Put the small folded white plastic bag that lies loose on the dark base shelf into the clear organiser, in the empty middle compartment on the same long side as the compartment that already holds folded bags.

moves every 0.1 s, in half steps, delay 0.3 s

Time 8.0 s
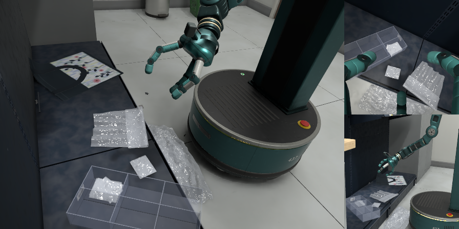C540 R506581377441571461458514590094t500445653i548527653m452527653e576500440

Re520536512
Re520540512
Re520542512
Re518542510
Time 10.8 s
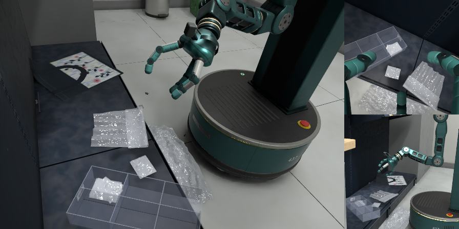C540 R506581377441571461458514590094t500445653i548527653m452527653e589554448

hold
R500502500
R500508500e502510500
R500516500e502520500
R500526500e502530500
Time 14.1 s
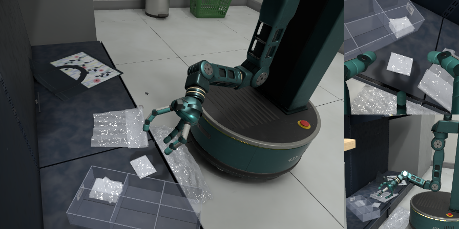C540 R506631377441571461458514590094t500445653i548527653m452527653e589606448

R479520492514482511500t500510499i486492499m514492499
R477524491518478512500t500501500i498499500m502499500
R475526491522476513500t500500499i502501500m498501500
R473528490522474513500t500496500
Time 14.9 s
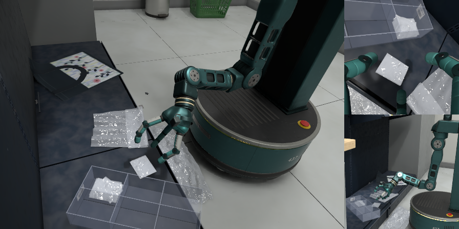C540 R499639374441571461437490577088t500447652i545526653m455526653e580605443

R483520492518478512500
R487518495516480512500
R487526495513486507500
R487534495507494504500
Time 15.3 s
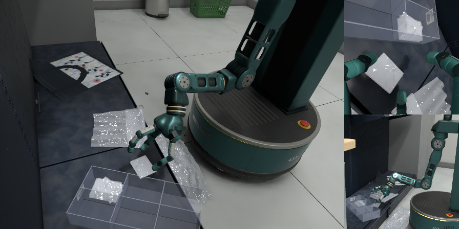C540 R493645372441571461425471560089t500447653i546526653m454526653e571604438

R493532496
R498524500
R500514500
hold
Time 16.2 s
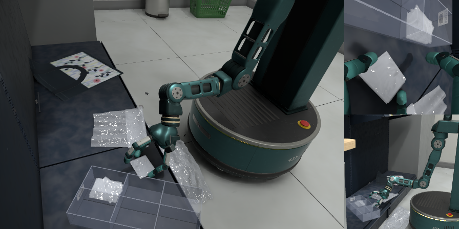C540 R491653371441571461423464553089t500447653i546526653m454526653e568603436

R503508503t500505500i496497500m504497500
R503508503t500505500i496497500m504497500
R503508503t500505500i496497500m504497500
R503508503t500505500i495497500m504498500
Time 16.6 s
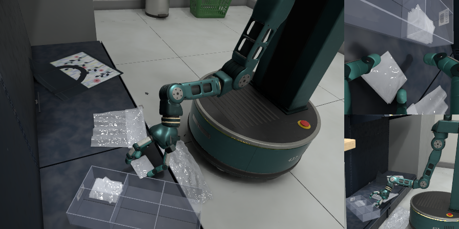C540 R491654371441570461423465553079t500453652i542524653m459524653e569603436

R503508503t500505500i495497500m504498500
R503508503t500504500i495497500m504498500
Rt500504500i495497499m504498500
R504508501t500504500i495497499m504498500
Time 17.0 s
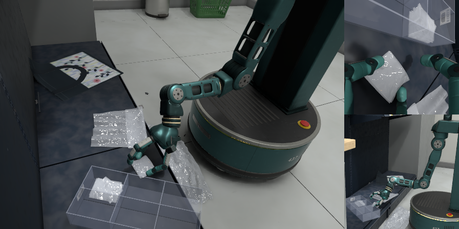C540 R492655371441570461423465553066t500460652i537521653m464521652e569603436

R503508503t500504501i495497500m504498501
R503508503t500504500m504498500
Rt500504500i496498500m504498500
R503508503t500504500i496498500m504498500
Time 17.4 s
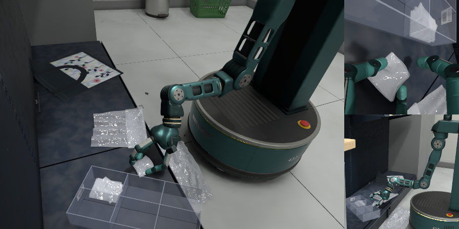C540 R492655371441570461423464553055t500466652i531518652m468518652e570603437

Rt500504500i496497500m504498500
R503506503t500503501i496498500m504498500
R504506501t500503501i496498500m504498500
R504506501t500503501i496498500
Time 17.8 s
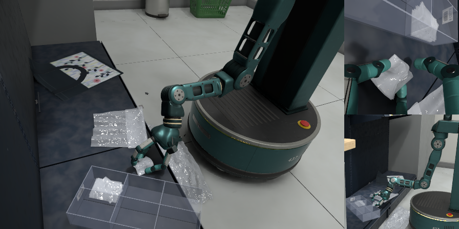C540 R493656372441570461423464553043t500472652i527515652m473515652e570604437

R503508503t500504500i496498500m503498500
Rt500504500i496498500m503498500
R503508505t500504501i496497500m503498501
Rt500504501i495497500m503498501
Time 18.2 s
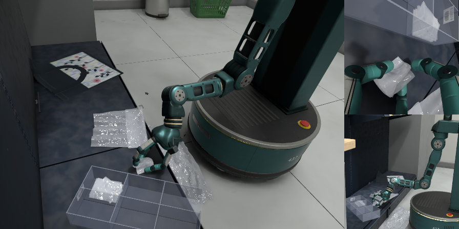C540 R493656372441570461423465553034t500477652i522513652m477513652e571604437

R503506503t500504501i495497500m503498501
R505508503t500505500i495497500m504498500
Rt500505500i495497500m504498500
R504508501t500505500i495497499m504498500
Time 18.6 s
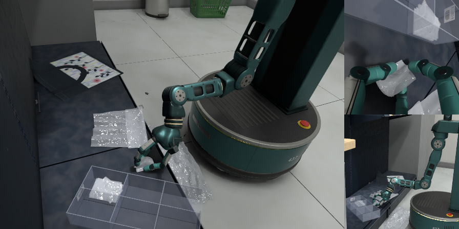C540 R494657372440570461423464553023t500482653i518510653m482511652e571604437

Rt500505500i495497499m503498500
R502502500500500498500t500505500i495497499m503498500
R502482500499504496500t500505500i495497500m503498501
R500460498498508491500t500505500m503498501
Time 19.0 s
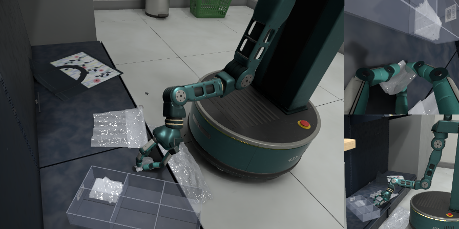C540 R494657373440570461423464553011t500489652i513508653m486508652e572604438

R499446496496514489500t500506500i495497500m505497500
R499444494495520485500t500507499i494497499m507496499
R500448492494522482500t500504499i493496499m508496499
R498450489492524480500t500503498i492496498m504498498
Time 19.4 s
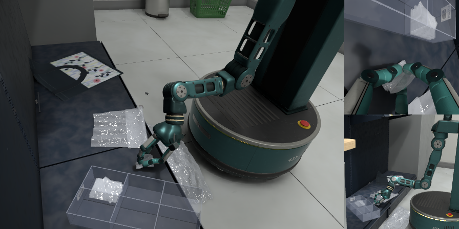C540 R494652373442573463424468557006t500492654i510506653m487507654e571604438

R498450489492524480500t500506497i495497497m507496496
R498450489494524482500t500520490i480488486m522487486
R500456492494522482500t500531480i467481471m535480471
R500462492495518485500t500538472i460477458m543475458
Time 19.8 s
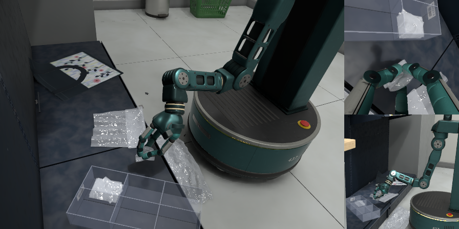C540 R494640371447579469431482570004t500492655i508505655m488507655e569603436

R501480496498510491500t500537471
Ri462478460
R500500500
hold
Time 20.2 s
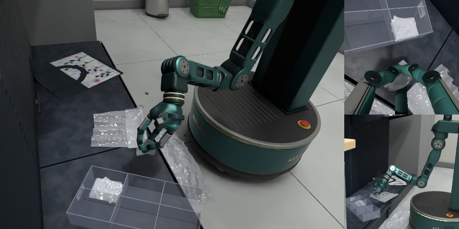C540 R495632369452584473441492580001t500493655i505503653m489506654e565602433

R500500498498502500500
R500496492497506495500
R499490484496512489500
R500484473495520485500
R501480465494524480500
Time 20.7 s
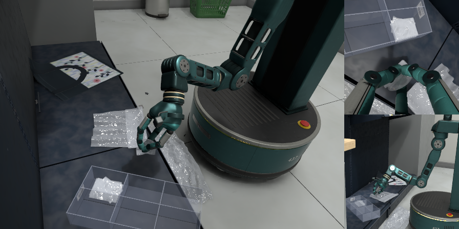C540 R495631369453584473442493581000t500493655i505503653m489506654e565602433

R502480462492526478500
R500480463492526478500
R500484461492526478500
R500488461490528479500
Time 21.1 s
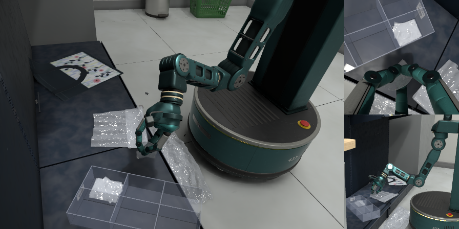C540 R495628363460589477455503589000t500493655i505503653m489506654e562600429

R502492462490528479500
R500494461492528478500
R500500463492526478500
R502508464490526478500
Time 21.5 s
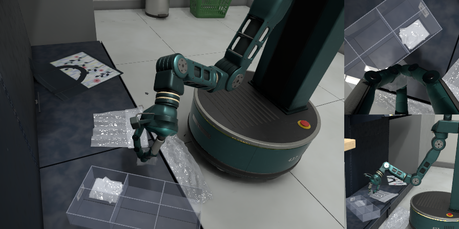C540 R496625354470593478476515596000t500493655i505503653m489506654e557597423

R501520467492528478500
R500532471492526480500
R500554482493520484500
R500572492494516489500i462478461
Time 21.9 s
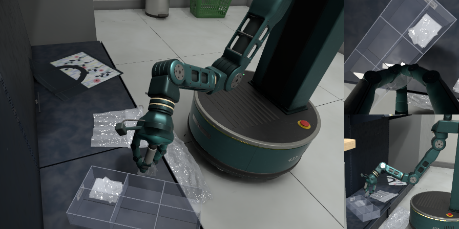C540 R496626346482596478499522597000t500493655i505503653m489506654e554594418

R500572498495510493500
R500558502499506496500
R500542502
R500530500
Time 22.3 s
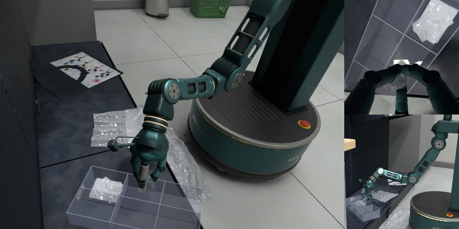C540 R496639343490597476516525595000t500493655i505503652m489506654e554593417

R500516500
hold
hold
R500496500t500537472i463478462m541476460
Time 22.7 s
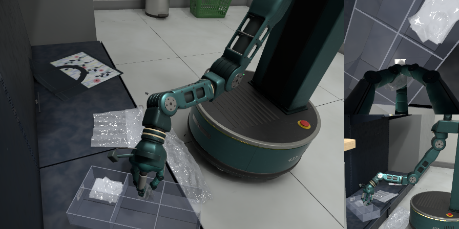C540 R496647343491597476518525595000t500493655i505503652m489506654e554593417

R500494500t500525481i473484475m532482473
R500488500t500501493i496498493m509495491
R500482500t500485498i515508500m491505498
Rt500481499i518511501m487507499
R500496500t500480501i520512503m485509501
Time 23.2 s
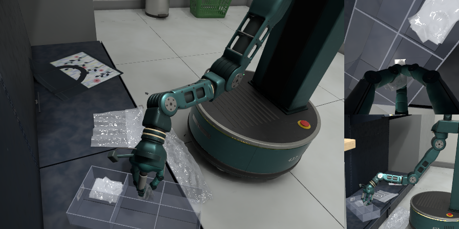C540 R496647343491597476518525595000t500493655i505503652m489506654e554593417

Rt500490500i510506501m491505501
Rt500498500i503501500m498501500
Rt500502500
hold
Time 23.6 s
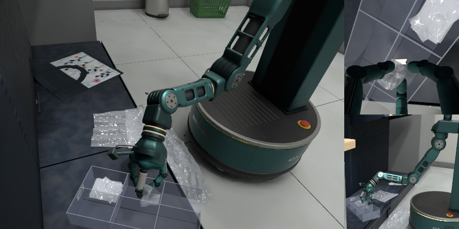C540 R496645343491597476518525595031t500475652i520512652m480512652e554593417

Ri499499500
R500492500t500495500i504503500m495503500
R500474500t500489500i509505500m490506500
R502454502t500484500i514508500m486508500
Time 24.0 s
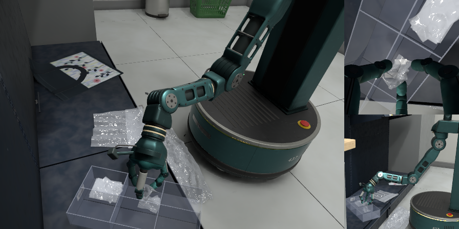C540 R496644343491597476518525595036t500473652i523513652m477513652e554593417

R501436504t500482500i516509500m484509500
R504424511498498502500
R509422524493494505500t500493500
R516428540488490508500
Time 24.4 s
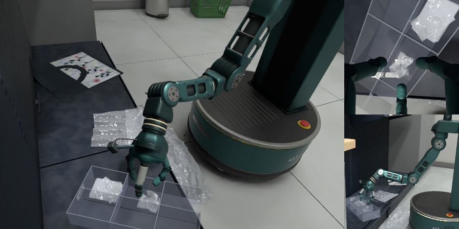C540 R496637343491597476518525595060t500461652i533519652m467519652e554593417

R521440554486486509500
R524452560486486509500
R522464558488488508500
R517476545492492507500
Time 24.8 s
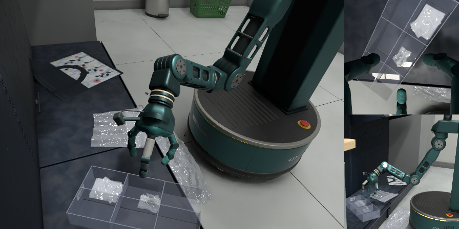C540 R499621349488594469512532594080t500451652i542524652m458524652e555595421

R510490522
hold
hold
hold
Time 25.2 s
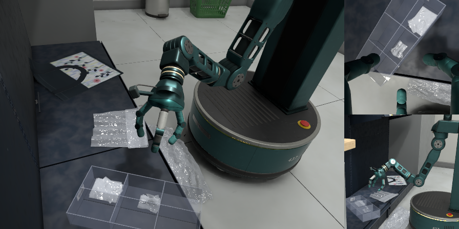C540 R503614360484591461503540592080t500451652i542524652m458524652e561600430

hold
hold
hold
hold
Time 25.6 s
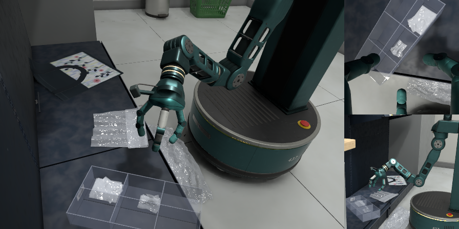C540 R503614360485591461503540592080t500451652i542524652m458524652e561600430

hold
hold
hold
hold
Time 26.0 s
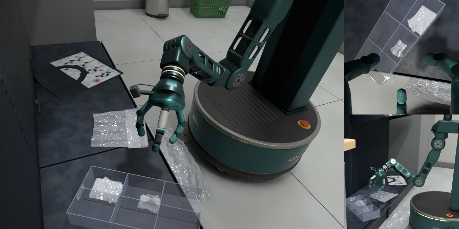C540 R503614360485591461503540592080t500451652i542524652m458524652e561600430

hold
hold
hold
hold
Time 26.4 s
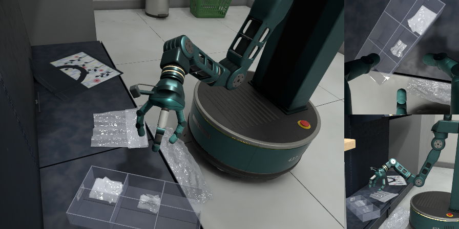C540 R503614360485591461503540592080t500451652i542524652m458524652e561600430

done
